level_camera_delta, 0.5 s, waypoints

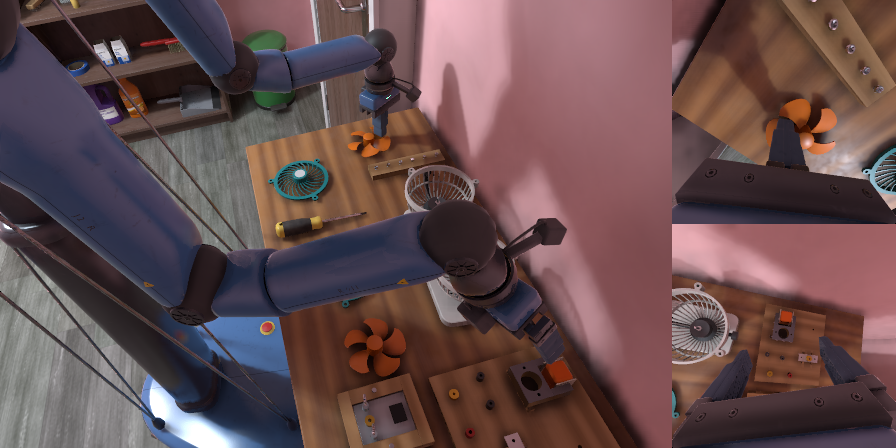R 195 562 279, 46 89 0, 51 -27 -81, 94. L 51 734 917, 0 100 0, -69 0 -73, 0. Base. Camera 768, -6 76 64, 100 8 0

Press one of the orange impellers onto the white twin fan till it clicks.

R500500500 L469471487500500500547 B500500500
